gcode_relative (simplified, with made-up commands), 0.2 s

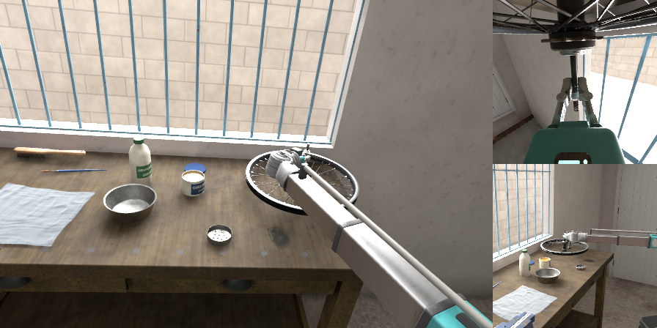R 942 -492 139, 13 -97 -22, 99 14 0, 8. Camera 360 443 695, 59 -64 -49, -69 -71 9

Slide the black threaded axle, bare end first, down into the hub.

G91 G1 X0.0 Y0.0 Z-4.1 A0.0 B0.0 C0.0 S0.0
